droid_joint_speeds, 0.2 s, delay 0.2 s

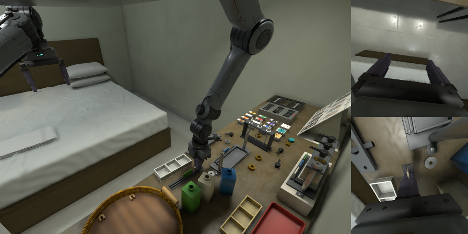R joints -3 55 -71 78 -14 -23 -3, 117 -406 833, 0 0 -100, -100 5 0, 3. L joints 26 -10 -31 86 13 -114 20, 505 -1 1217, 0 0 -100, 0 100 0, 94. Torso joints 753. Base. Camera -247 21 1423, 67 -54 -51, -64 -77 -1

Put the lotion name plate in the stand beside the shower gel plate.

[-0.10, 0.46, 0.06, 0.57, -0.05, -0.08, 0.11, 1.00, 0.00, 0.00, 0.00, 0.01, 0.00, -0.01, 0.00, 0.00, -0.001, 0.000, 0.000, 0.00]
